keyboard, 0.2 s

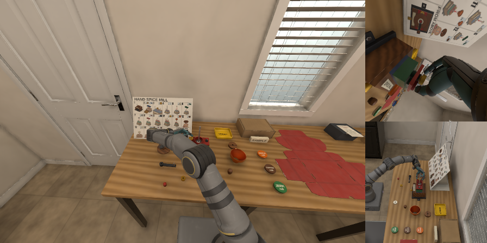R 45 520 490, 90 35 -28, 30 0 95, 25, tips 12 14 104, 13 65 105, 5 37 57. Base. Camera 662, 0 63 78, 100 0 0

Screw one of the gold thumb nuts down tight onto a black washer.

> x1 index -1 -2 0 middle 0 -1 3
